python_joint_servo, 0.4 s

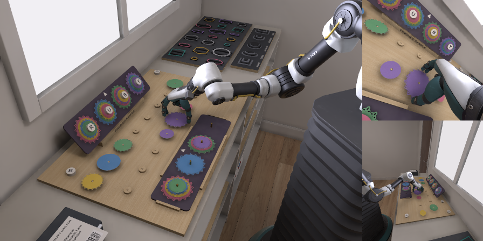R joints 1 30 102 0 -79 56, 430 -458 37, 1 -1 -100, 65 -76 1, 83, tips 15 -2 124, 24 95 125, 6 95 126, -10 40 66, -21 39 60. Torso joints 382. Base. Camera 793 435 756, -31 -73 -61, -93 38 2
arm.servo_j([0.026, 0.530, 1.787, -0.003, -1.385, 0.973])
arm.gripper.move(0.083)
arm.move_thumb(0.015, -0.002, 0.124)
arm.move_index(0.024, 0.095, 0.125)
arm.move_middle(0.006, 0.095, 0.126)
arm.move_ring(-0.010, 0.040, 0.066)
arm.move_little(-0.021, 0.039, 0.060)
torso.move(0.382)
base.move(0.000, 0.000, 0.000)

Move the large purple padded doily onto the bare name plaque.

arm.servo_j([0.027, 0.524, 1.776, -0.008, -1.373, 0.972])
arm.gripper.move(0.067)
arm.move_thumb(0.015, 0.010, 0.124)
arm.move_index(0.024, 0.085, 0.125)
arm.move_middle(0.006, 0.084, 0.125)
